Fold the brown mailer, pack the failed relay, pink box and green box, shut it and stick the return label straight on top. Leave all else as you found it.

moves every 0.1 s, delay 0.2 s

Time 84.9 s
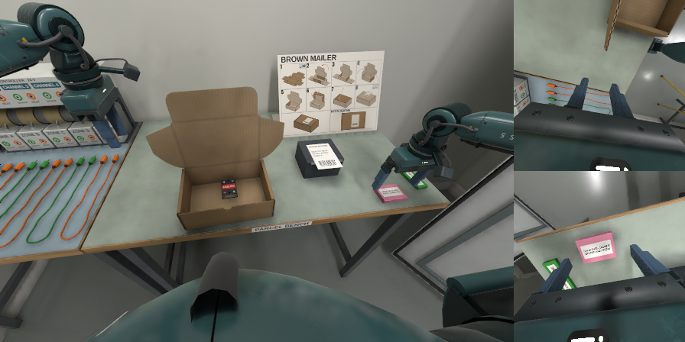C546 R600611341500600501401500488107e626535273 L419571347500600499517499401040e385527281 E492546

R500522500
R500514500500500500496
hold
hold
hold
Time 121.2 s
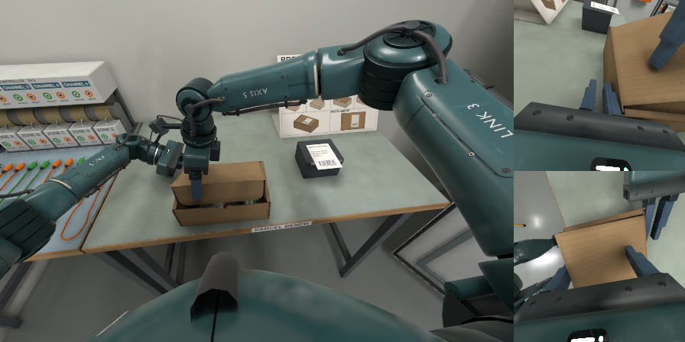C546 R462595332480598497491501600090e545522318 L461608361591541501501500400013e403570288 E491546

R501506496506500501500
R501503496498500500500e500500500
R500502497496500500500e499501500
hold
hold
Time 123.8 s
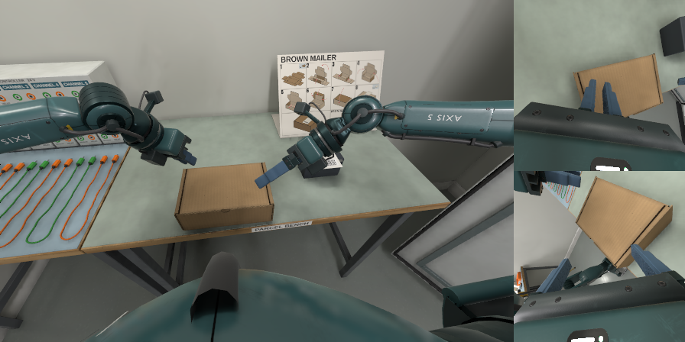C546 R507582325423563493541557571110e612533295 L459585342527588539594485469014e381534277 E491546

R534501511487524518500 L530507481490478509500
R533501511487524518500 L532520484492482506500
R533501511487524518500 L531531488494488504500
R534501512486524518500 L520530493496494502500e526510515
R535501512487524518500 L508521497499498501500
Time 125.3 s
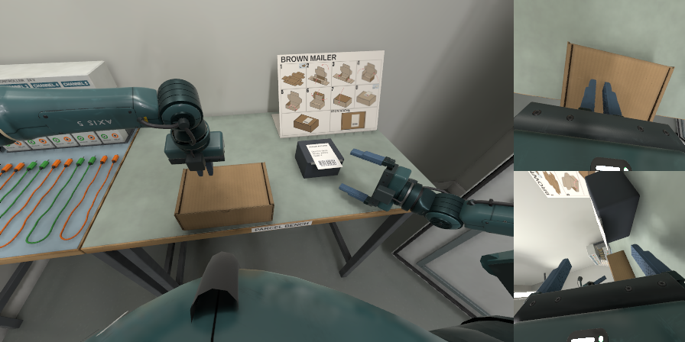C546 R560597344427511568502599486110e630542258 L468590337497597526600500510014e400528294 E492546

L468494520
L488498507
hold
hold
hold
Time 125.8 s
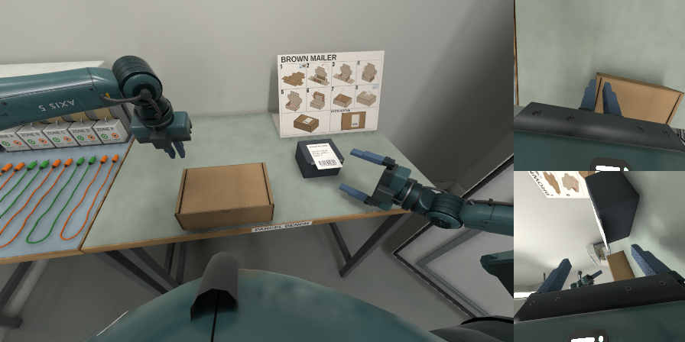C546 R561597345427511568502599486110e630542258 L449585349498597525600500509014e392528287 E492546

hold
hold
R495506507500500500460
R490512515500500500460
R486514518500500500460
R486512517500500500460
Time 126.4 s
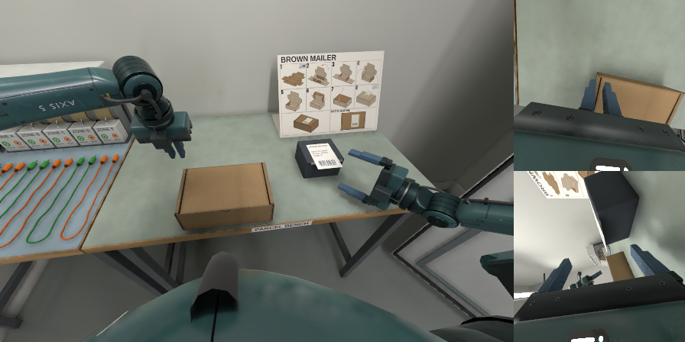C546 R559598347427511568502599486103e630543259 L449585349498597526600500510014e392528288 E492546

R486508515500500500460e492507521
R487505513500500500460
R492502508500500500461
R497502503
hold
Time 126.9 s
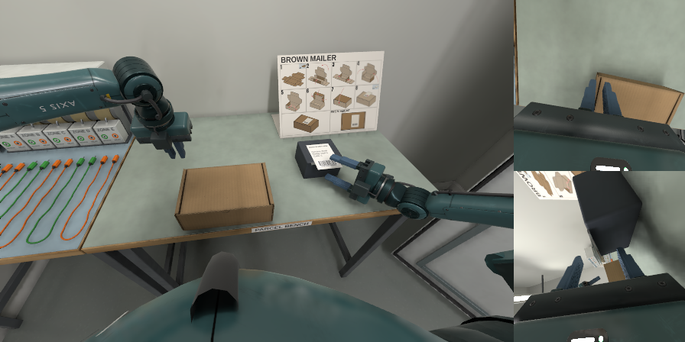C546 R553603354427510568501599487062e626548270 L449586349498597526600500510014e392528288 E491546

hold
hold
hold
R500500499500500500468
hold
R500500500
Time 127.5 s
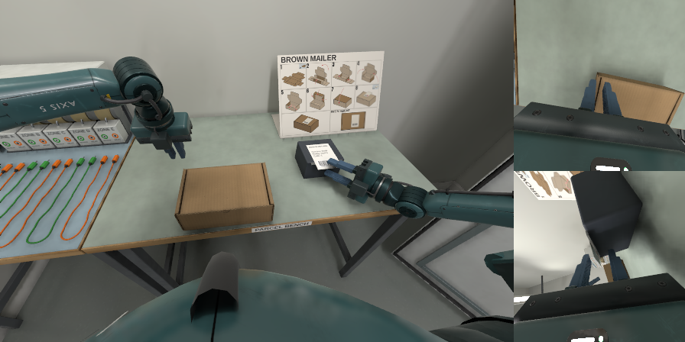C546 R552603355427510568502599486032e626548271 L449586349498597526600500510014e392529288 E492546

hold
hold
hold
R501502497
R501495494
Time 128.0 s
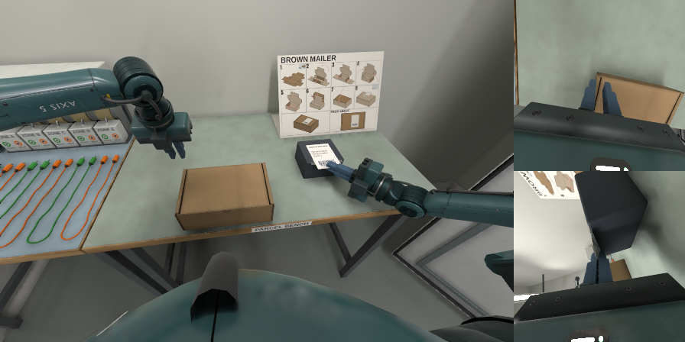C546 R552602355427509568501599488002e626548271 L449586349498597526600500510014e392529288 E492546

R502486490
R502480488
R501477492
R500477496
R499473496
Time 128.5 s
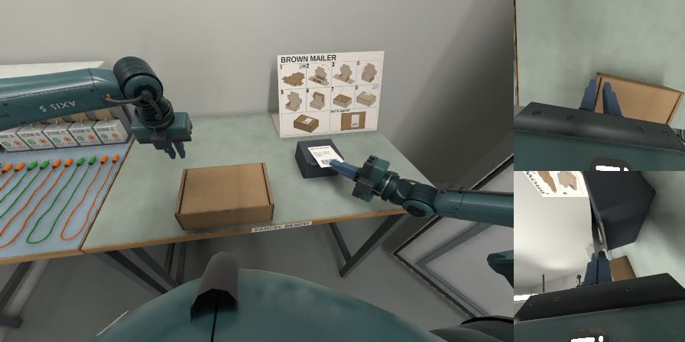C546 R553597352427510568502599487000e628545266 L449586349498597526600500510014e392529288 E492546

R496468495
R486473492
R471484489
R460495486
R455501485
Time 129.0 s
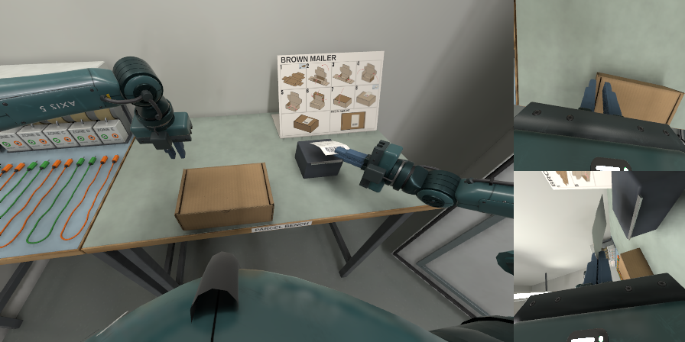C546 R551584350427511568502599487000e630541259 L449586349498597526600500510014e392529288 E492546

R453503484
R451504483e488512532
R451504483e483513537
R451505483e479513541
R451506483
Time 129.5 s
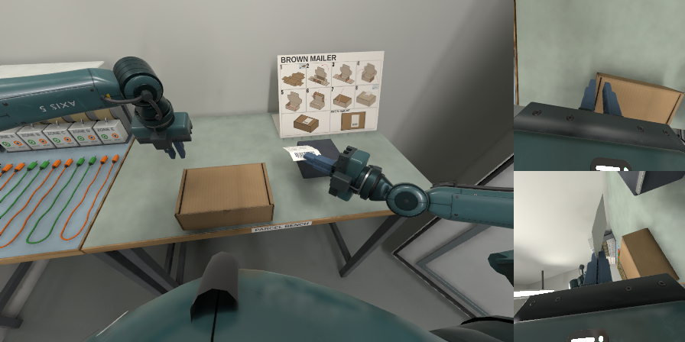C546 R530582342427510568501599486000e626546270 L449586349497597526600500510014e392529288 E492546

R451505483
R450505483
R450505482
R451505482e449514542
R451505482500501500500e442509542
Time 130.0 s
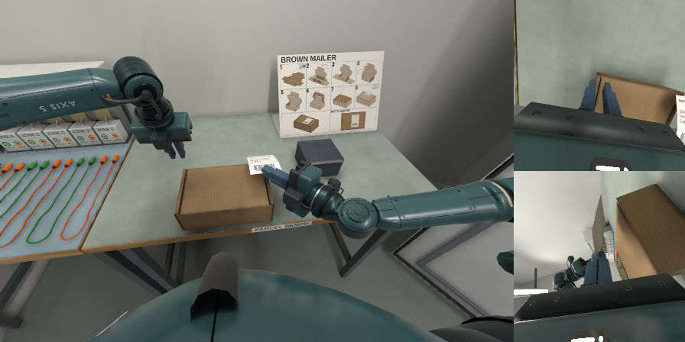C546 R501585333427510568501599486000e612554292 L449586349497597526600500510014e392528288 E492546

R458503485e445503534
R476502491e467501518
hold
hold
hold
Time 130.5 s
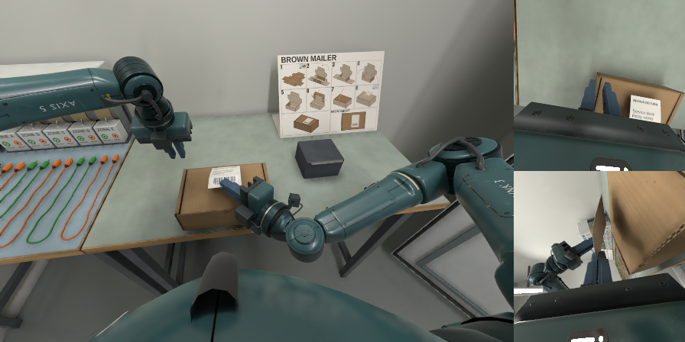C546 R479587325428511568501599486000e588559310 L449586349498597526600500510014e392528288 E492546

hold
L500500500
hold
hold
R498504499 L522504500500500500520
R496509498 L544508499500499500500
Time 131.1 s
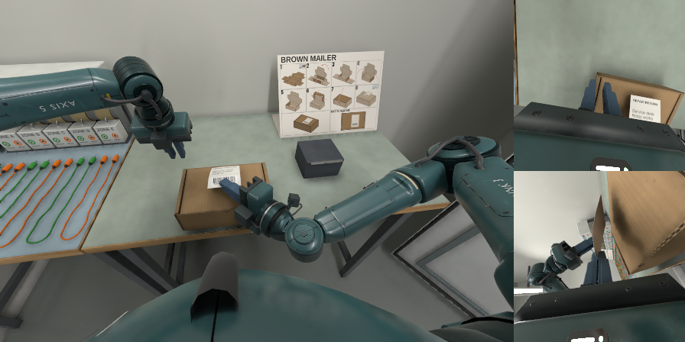C546 R479587325428511568501599486000e587559310 L449586349498597526600500510014e392528288 E491546

R498516498 L556511499e537500525
R500520499 L552513499e537501522
R500522499 L545522499
R500519500 L535531500
R500512500 L520528500
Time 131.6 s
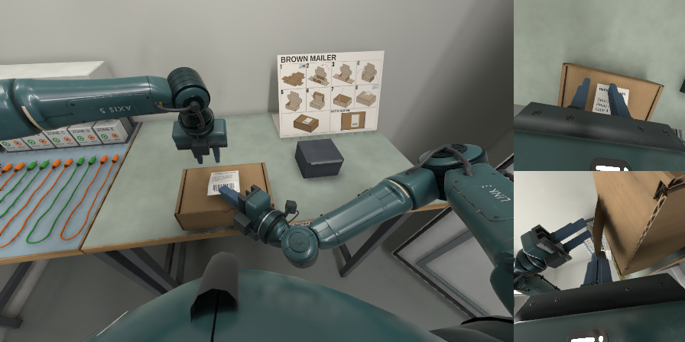C546 R478593324428510568501599486000e586562310 L471591348497597525599500510034e405529296 E492546

L507518500501500500500
L500508500
hold
hold
R499498499500499499512 L499506500
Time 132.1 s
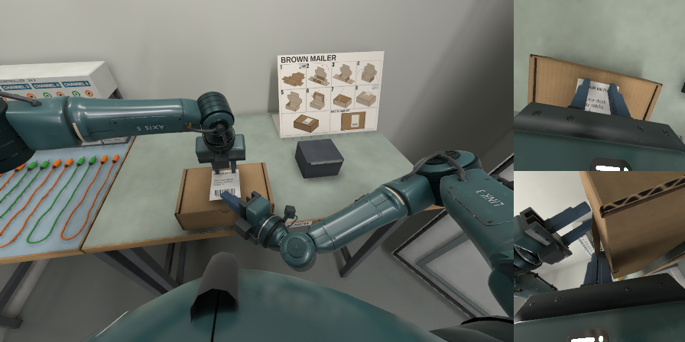C546 R478598325428510569501599486000e585565309 L478600348497596526599500511034e414534301 E492546

R499496499
R500497500500500500500
R501499500
R504500493
R508500484500499500500
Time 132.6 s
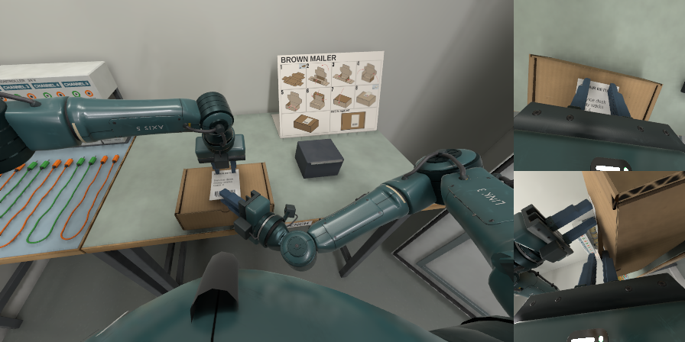C546 R478597324428511568502599486012e585565309 L478600348498596526599500511033e413534301 E492546

R513500482500497500500
R518500485500494500500 L499504500
R523498491500488500500 L500497498
R528496496500483500500 L501490493
R533495499500481500500 L502489484
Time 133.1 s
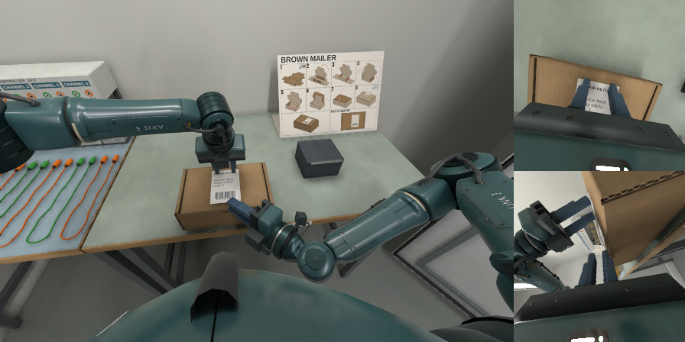C546 R484596317423511564502599486012e591564306 L478599348498596526599500511034e413534301 E492546

R536494498500482501500 L503494474
R538493498500485500500 L503503475
R541492498500489499500 L501511485
R543490498500493499500 L500515492
R543489498499494500500 L500509497
